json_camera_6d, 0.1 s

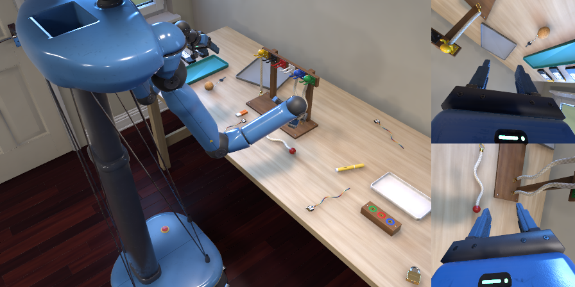R 328 -102 1738, 16 15 98, 39 -92 7, 55. L -21 -437 1977, 56 23 80, -82 -2 58, 55. Base. Camera 1288, -7 -74 -66
{"right": {"position": [0.328, -0.102, 1.738], "rotation": [-0.906, -0.369, 0.207, 0.391, -0.917, 0.074], "gripper": 0.055}, "left": {"position": [-0.021, -0.437, 1.977], "rotation": [-0.153, 0.972, -0.176, -0.817, -0.025, 0.576], "gripper": 0.055}, "base": [0.000, 0.000, 0.000]}

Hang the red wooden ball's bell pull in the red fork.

{"right": {"position": [0.334, -0.056, 1.752], "rotation": [-0.737, -0.662, 0.134, 0.675, -0.731, 0.104], "gripper": 0.055}, "left": {"position": [-0.021, -0.437, 1.977], "rotation": [-0.153, 0.973, -0.175, -0.817, -0.025, 0.576], "gripper": 0.055}, "base": [0.000, 0.000, 0.000]}
